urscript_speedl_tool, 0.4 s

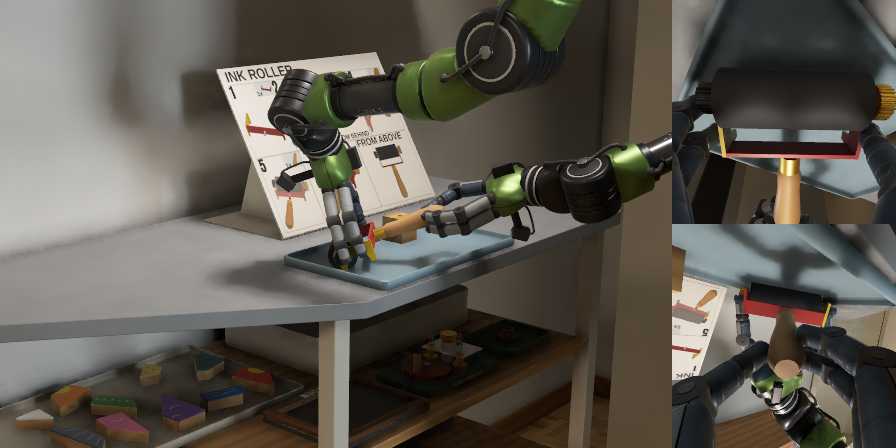R 148 393 1611, -94 34 7, 2 25 -97, 19, tips 0 -19 145, 12 17 147, -12 18 146. L 34 430 1612, 33 95 -2, 14 -3 99, 109, tips 0 67 146, 12 -66 147, -12 -52 147. Base. Camera 473, 0 25 97, 100 -1 0

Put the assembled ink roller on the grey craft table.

speedl(in_tool([0.002, 0.000, 0.000, -0.01, 0.00, 1.32]), a=5) # right
rq_move(246) # right
set_thumb([0.000, 0.000, 0.000]) # right
set_index([0.000, -0.003, 0.000]) # right
set_middle([0.000, 0.000, 0.000]) # right
speedl(in_tool([0.000, 0.000, 0.000, 0.00, 0.00, 0.00]), a=5) # left
rq_move(63) # left
set_thumb([0.000, 0.000, 0.000]) # left
set_index([0.000, 0.000, 0.000]) # left
set_middle([0.000, 0.000, 0.000]) # left
set_base([0.000, 0.000, 0.000])
